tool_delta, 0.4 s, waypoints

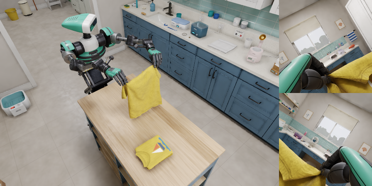R -130 797 938, 57 76 -31, 59 -64 -50, 0, tips 15 45 124, 22 53 126, 4 48 126, -13 47 122, -28 49 109. L 74 793 1095, 13 76 -64, -33 64 69, 0, tips 15 -43 125, 21 -55 127, 4 -49 126, -13 -47 122, -27 -49 109. Base. Camera 1200, -3 69 72, 100 5 0

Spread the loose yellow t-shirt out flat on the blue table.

R500500500t507544469i496469484m501485491 L500500500t508451468i497530484m502515491l500499500 B500500500
